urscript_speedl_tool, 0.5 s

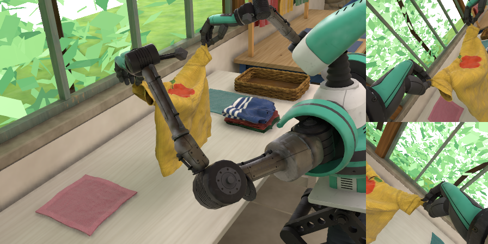R 60 409 1409, -44 89 15, -84 -46 28, 0, tips 15 46 121, 20 58 125, 4 55 124, -13 51 122, -27 54 109. L -155 405 1074, -15 88 45, 28 48 -83, 0, tips 16 -45 122, 19 -59 126, 3 -54 124, -13 -50 122, -27 -52 110. Base. Camera 880, -3 45 89, 100 7 0

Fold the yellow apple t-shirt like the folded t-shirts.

speedl(in_tool([-0.002, 0.000, 0.001, 0.00, 0.00, 0.00]), a=5) # right
rq_move(255) # right
set_thumb([0.000, 0.000, 0.000]) # right
set_index([0.000, 0.000, 0.000]) # right
set_middle([0.000, 0.000, 0.000]) # right
set_ring([0.000, 0.000, 0.000]) # right
set_little([0.000, 0.000, 0.000]) # right
speedl(in_tool([0.001, -0.001, 0.000, 0.00, -0.01, 0.01]), a=5) # left
rq_move(255) # left
set_thumb([0.000, 0.000, 0.000]) # left
set_index([0.000, 0.000, 0.000]) # left
set_middle([0.000, 0.000, 0.000]) # left
set_ring([0.000, 0.000, 0.000]) # left
set_little([0.000, 0.000, 0.000]) # left
set_base([0.077, -0.198, 0.002])
